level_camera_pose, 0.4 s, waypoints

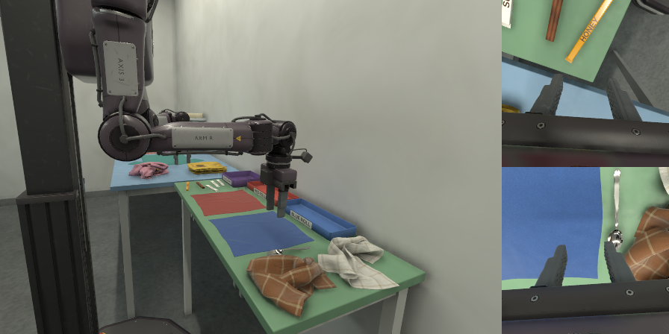R 77 259 669, -1 100 0, 45 1 -89, 45. L -329 248 1245, 0 100 0, -75 0 -66, 54. Base. Camera 365, 1 21 98, 100 -3 0
R519565417499600500545501411045 L418562561500600500425500434054 B500500500

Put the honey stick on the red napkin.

R526569405500600500546500411038 L423568556500600500412500453048
